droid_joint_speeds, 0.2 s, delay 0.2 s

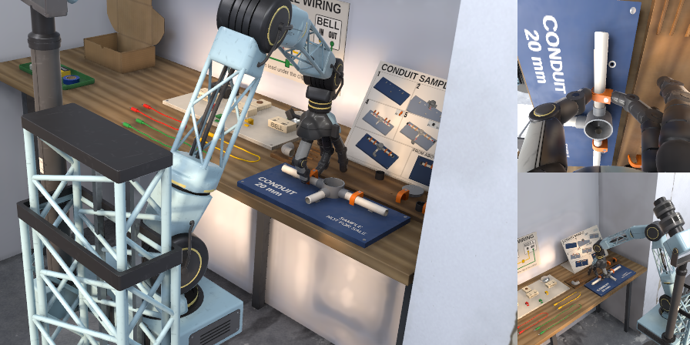R joints 9 20 24 105 -9 57 17, 652 118 47, 0 1 -100, 100 3 0, 28, tips 0 -31 176, 30 95 176, 0 20 173, -30 95 176. Torso joints 296. Base. Camera -760 -1022 896, 66 62 -43, 71 -71 5

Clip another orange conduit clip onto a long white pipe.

[0.00, 0.00, 0.00, 0.00, 0.00, -0.01, 0.00, 0.95, 0.000, -0.028, 0.015, 0.000, 0.005, -0.005, 0.000, 0.012, 0.008, 0.000, 0.000, 0.000, 0.001, 0.000, 0.000, 0.00]
